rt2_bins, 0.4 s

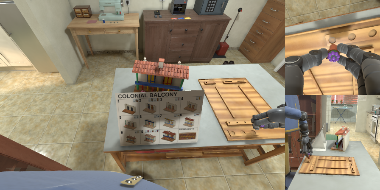R 659 -442 862, 16 3 -99, -18 98 0, 19, tips 0 -21 176, 15 19 178, -15 20 178. Base. Camera 127 21 1480, 60 25 -76, 38 -93 -1

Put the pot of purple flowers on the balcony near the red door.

0 125 182 132 128 128 128 248 128 128 128 128 128 128 128 128 128 128 128 128
